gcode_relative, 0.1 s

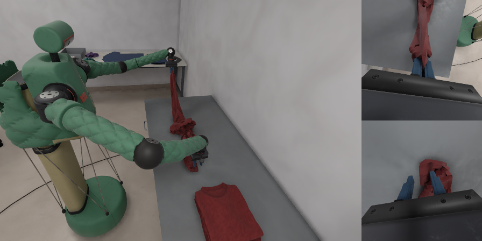R 833 -301 846, 0 1 -100, -100 -8 0, 40. L 808 613 1131, 0 -48 -88, -100 0 0, 3. Base. Camera 488 -1086 1814, 20 79 -58, 98 -21 5

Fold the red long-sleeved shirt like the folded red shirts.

T1 G91 G1 X-1.1 Y1.3 Z-3.6
T2 G91 G1 X0.0 Y0.0 Z0.0 A0.0 B0.0 C0.0 S4.4
